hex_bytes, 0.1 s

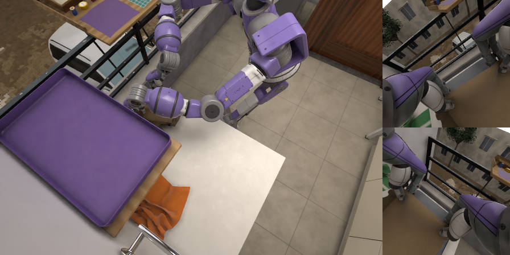R -189 853 586, 7 98 -21, -93 14 35, 3, tips 16 31 125, 19 49 125, 4 48 125, -13 47 122. L -265 853 468, 14 98 -11, 83 -18 -53, 5, tips 18 -28 126, 25 -48 125, 4 -49 126, -13 -47 122. Base. Camera 1739, -1 92 40, 100 1 0

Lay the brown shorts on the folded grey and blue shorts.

7EF83382483780C80DFEF8008008008008008008008008008008008008027BE8307F27FE801FFF800800800800800800800800800800800800800800800
